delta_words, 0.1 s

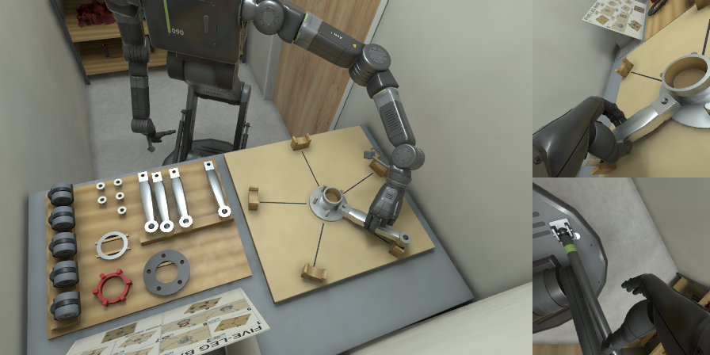R -345 1314 1055, 64 54 55, -68 72 9, 96, tips 15 -12 123, 21 106 124, 4 106 125, -12 107 122, -28 104 102. L 420 885 431, 11 97 -20, 57 10 81, 28, tips 15 -24 124, 23 -67 125, 6 -66 125, -10 -43 56, -22 -42 51. Base. Camera 1776, 9 84 54, 99 -11 0

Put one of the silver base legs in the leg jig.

R right 0 tipaway 0t500500500i500500500m500500500r500500500l500500500 L down 3 away 1 tipaway 0 close 15t502476493i499512496m499511496r500500500l501501501 B500500500
